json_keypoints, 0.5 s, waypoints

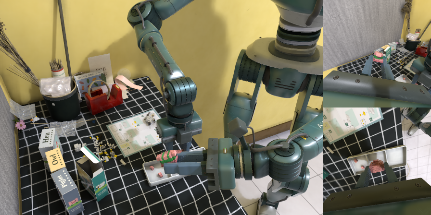R 431 -255 68, 2 2 -100, -67 74 0, 39. L 595 -218 223, 23 -95 -21, -95 -17 -28, 24. Camera 936 -106 665, -72 -28 -64, -37 93 0
{"right": {"points": [428.5, -256.8, 188.2, 450.2, -276.7, 68.1, 410.8, -232.6, 68.3]}, "left": {"points": [567.3, -104.4, 248.5, 574.6, -222.0, 217.1, 615.7, -214.6, 229.2]}}

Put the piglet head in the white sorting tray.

{"right": {"points": [428.3, -256.6, 159.4, 437.4, -262.3, 39.4, 423.3, -246.6, 39.5]}, "left": {"points": [567.2, -104.4, 248.5, 585.7, -220.0, 220.5, 604.6, -216.6, 226.1]}}
